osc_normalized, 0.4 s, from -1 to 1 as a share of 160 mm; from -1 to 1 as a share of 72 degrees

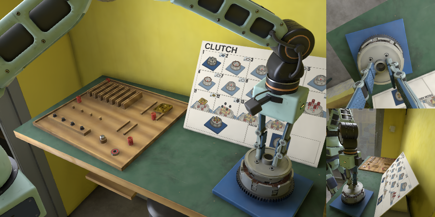R 544 -350 126, 0 -1 -100, -3 100 -1, 28. Base. Camera 8 -545 610, 59 60 -54, 69 -72 -6

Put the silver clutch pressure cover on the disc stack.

[-0.001, 0.001, -0.055, 0.000, 0.000, 0.000, 0.67, 0.000, 0.000, 0.000]
